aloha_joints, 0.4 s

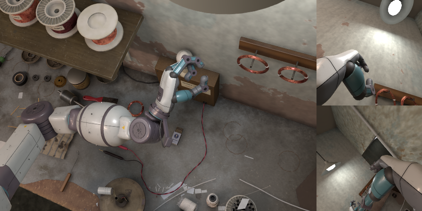R joints 84 38 -18 115 -94 60 -100, 610 -64 791, -10 98 -17, 97 13 21, 119, tips 21 -14 152, 30 130 154, 6 130 155. L joints 18 56 8 116 -49 -60 122, 672 653 495, 91 42 -4, 21 -55 -81, 13, tips 24 -34 133, 26 -82 135, 8 -54 93. Torso joints 516. Camera 669 187 1417, -13 37 -92, 99 0 -14
[0.311, 0.975, 0.142, 2.017, -0.859, -1.047, 2.128, 0.11, 0.024, -0.034, 0.133, 0.026, -0.082, 0.135, 0.008, -0.054, 0.093, 1.470, 0.655, -0.307, 2.015, -1.646, 1.052, -1.747, 1.00, 0.021, -0.014, 0.152, 0.030, 0.130, 0.154, 0.006, 0.130, 0.155, 0.516]

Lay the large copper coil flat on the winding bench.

[0.386, 0.910, 0.092, 1.943, -0.946, -1.105, 2.138, 0.12, 0.024, -0.034, 0.134, 0.026, -0.082, 0.135, 0.008, -0.054, 0.093, 1.468, 0.655, -0.306, 2.016, -1.645, 1.051, -1.748, 1.00, 0.021, -0.014, 0.152, 0.030, 0.130, 0.154, 0.006, 0.130, 0.155, 0.516]
